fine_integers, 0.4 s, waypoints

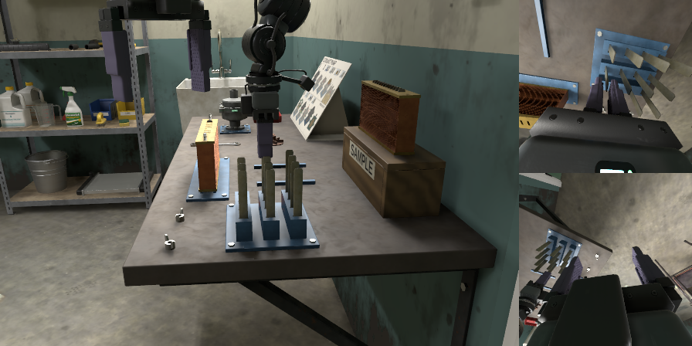R 463 2 315, 0 0 -100, 0 -100 0, 94. L 314 308 142, 0 0 -100, 77 -64 0, 15. Base. Camera 903 -254 374, -69 64 -33, 68 73 -2
46315,163,31453,-31415,-1,-1,9400,31405,30753,14238,-28402,-13318,0,1457,0,0,0

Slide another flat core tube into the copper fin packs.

46314,154,31432,-31415,-1,-2,9400,31403,30735,14254,-28453,-13336,25,1057,-4,-14,1
